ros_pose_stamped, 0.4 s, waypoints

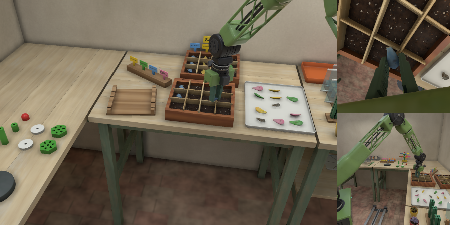R 879 147 73, -1 8 -100, 13 -99 -8, 21. Base. Camera -31 787 831, 72 -35 -60, -43 -90 1
pose: {position: {x: 0.8787, y: 0.1468, z: 0.0728}, orientation: {x: -0.997, y: -0.068, z: 0.004, w: 0.040}}
gripper: {position: 0.0214}
base: {forward: 0.0000, left: 0.0000, turn_left: 0.000}

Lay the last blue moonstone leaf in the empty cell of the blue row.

pose: {position: {x: 0.9174, y: 0.2323, z: 0.0731}, orientation: {x: -0.987, y: 0.158, z: -0.005, w: 0.036}}
gripper: {position: 0.0209}
base: {forward: 0.0001, left: 0.0001, turn_left: 0.000}
